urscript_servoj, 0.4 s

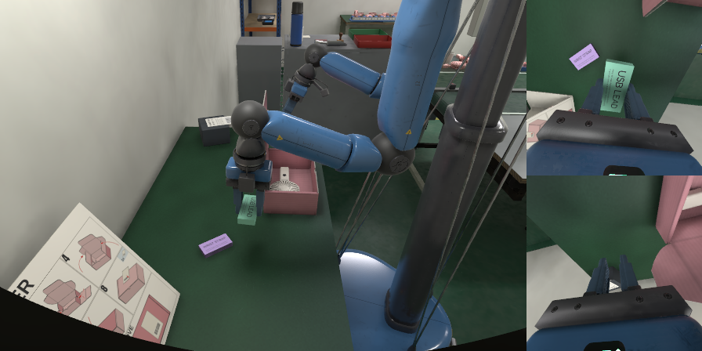R joints 0 -15 126 5 -88 -11, 421 -198 160, 39 8 -92, -21 98 0, 22. L joints 24 -7 121 0 -112 78, 359 341 151, 3 2 -100, -98 -20 -4, 38. Torso joints 761. Base. Camera 131 895 648, 27 -78 -56, -95 -33 -1
servoj([0.0011, -0.2577, 2.1972, 0.0802, -1.5321, -0.1972]) # right
rq_move(194) # right
servoj([0.4201, -0.1235, 2.1066, -0.0019, -1.9463, 1.3531]) # left
rq_move(151) # left
set_torso([0.761])
set_base([0.000, 0.000, 0.0000])

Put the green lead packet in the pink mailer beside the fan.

servoj([-0.0001, -0.2564, 2.1959, 0.0798, -1.5322, -0.1960]) # right
servoj([0.1656, -0.3528, 2.3362, -0.0050, -1.9511, 1.6477]) # left
rq_move(172) # left
